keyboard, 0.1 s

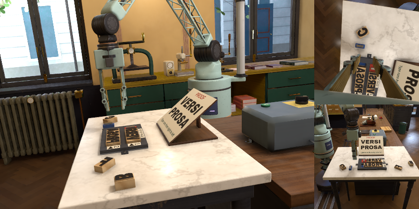R -205 242 1108, 0 100 0, 99 0 16, 53. Base. Camera 356, -2 23 97, 100 8 0

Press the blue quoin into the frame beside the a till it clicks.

> a13 f7 w12
